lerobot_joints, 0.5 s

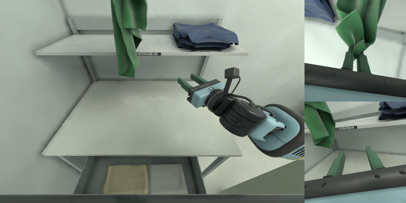R joints 72 54 -60 139 2 -55 67, 498 -132 1195, 91 42 -2, 42 -90 5, 50. L joints 145 19 -81 74 72 -83 -128, 578 87 1510, 88 -7 -47, 8 100 -1, 10. Torso joints 487. Base. Head 0 43. Camera 136 0 1416, 73 0 -68, 0 -100 0
{"right_j1.pos": 71.7, "right_j2.pos": 53.9, "right_j3.pos": -59.9, "right_j4.pos": 138.6, "right_j5.pos": 1.8, "right_j6.pos": -55.0, "right_j7.pos": 67.0, "right_grip.pos": 45, "left_j1.pos": 145.1, "left_j2.pos": 19.0, "left_j3.pos": -80.6, "left_j4.pos": 74.2, "left_j5.pos": 72.1, "left_j6.pos": -83.0, "left_j7.pos": -127.8, "left_grip.pos": 9, "t1.pos": 487.1, "forward.pos": 0.0, "left.pos": 0.0, "turn_left.pos": 0.0, "pan.pos": 0.0, "tilt.pos": 42.9}

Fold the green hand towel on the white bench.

{"right_j1.pos": 71.7, "right_j2.pos": 52.8, "right_j3.pos": -59.8, "right_j4.pos": 138.9, "right_j5.pos": 0.3, "right_j6.pos": -56.1, "right_j7.pos": 69.3, "right_grip.pos": 45, "left_j1.pos": 145.3, "left_j2.pos": 18.9, "left_j3.pos": -80.4, "left_j4.pos": 75.4, "left_j5.pos": 72.3, "left_j6.pos": -83.5, "left_j7.pos": -127.3, "left_grip.pos": 5, "t1.pos": 487.8, "forward.pos": 0.0, "left.pos": 0.0, "turn_left.pos": 0.0, "pan.pos": 0.0, "tilt.pos": 42.9}
